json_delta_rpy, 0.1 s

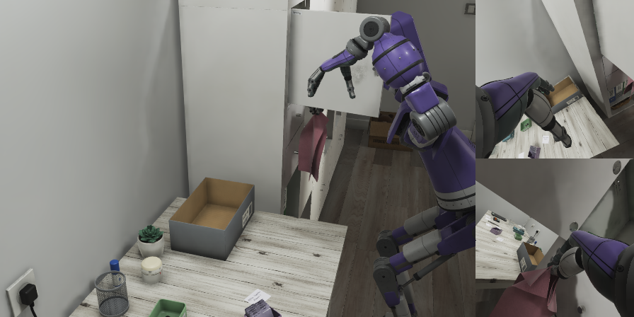R 446 53 319, 30 48 -82, 44 70 57, 0, tips 13 41 124, 22 49 125, 5 51 127, -13 47 122. L 350 395 505, -1 0 -100, -100 0 1, 96, tips 15 12 123, 21 -106 124, 4 -106 125, -13 -107 122. Camera 165 1802 947, 29 -86 -43, -95 -32 -1

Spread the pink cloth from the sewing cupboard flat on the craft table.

{"right": {"position": {"x": -0.9, "y": 0.1, "z": -7.7}}, "left": {"position": {"x": -0.8, "y": 0.2, "z": -7.8}}}
